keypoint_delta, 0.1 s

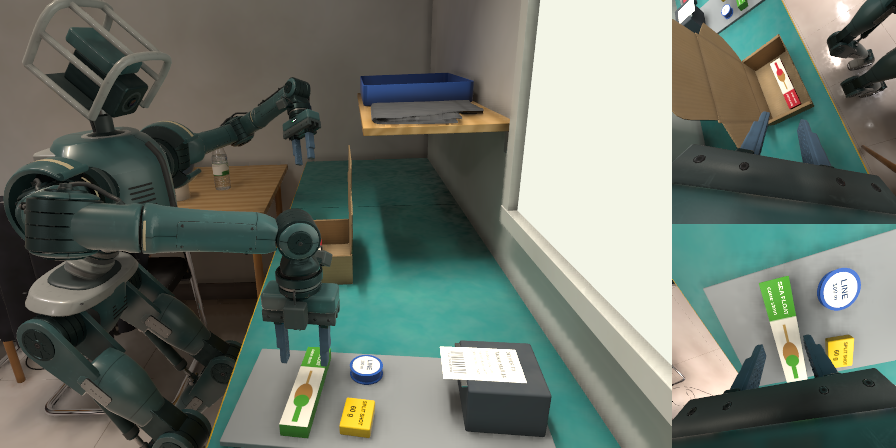R -67 462 618, -1 100 1, 99 1 -16, 53. L -98 297 1274, 9 82 -57, -72 45 53, 40. Base. Camera 539, -1 36 93, 100 4 0

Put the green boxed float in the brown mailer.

R501514490500500500500500499 L500500500 B500500500
